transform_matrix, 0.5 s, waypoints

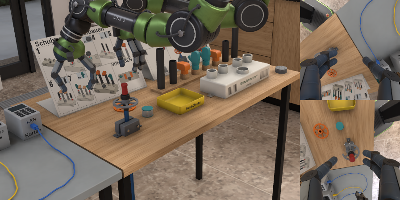R 548 -86 230, -6 4 -100, -87 50 7, 61, tips 0 -40 146, 12 39 147, -12 39 147. L 649 91 217, -8 -4 -100, 90 43 -8, 61, tips 0 40 145, 12 -39 147, -12 -39 147. Base. Camera 38 1133 685, 31 -86 -41, -95 -32 -5
right matrix: -0.497 -0.866 -0.061 0.548 -0.868 0.496 0.036 -0.086 -0.001 0.070 -0.998 0.230; gripper: 0.061; thumb: 0.000 -0.040 0.146; index: 0.012 0.039 0.147; middle: -0.012 0.039 0.147
left matrix: -0.431 0.899 -0.077 0.649 0.902 0.429 -0.037 0.091 0.000 -0.085 -0.996 0.217; gripper: 0.061; thumb: 0.000 0.040 0.145; index: 0.012 -0.039 0.147; middle: -0.012 -0.039 0.147
base: 0.000 0.000 0.000

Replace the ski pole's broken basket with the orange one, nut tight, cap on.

right matrix: -0.497 -0.866 -0.059 0.547 -0.868 0.496 0.038 -0.087 -0.004 0.071 -0.997 0.230; gripper: 0.062; index: 0.012 0.039 0.146; middle: -0.012 0.039 0.146
left matrix: -0.431 0.899 -0.076 0.648 0.902 0.430 -0.034 0.090 0.002 -0.083 -0.997 0.218; gripper: 0.062; thumb: 0.000 0.039 0.146
base: 0.006 0.005 0.052
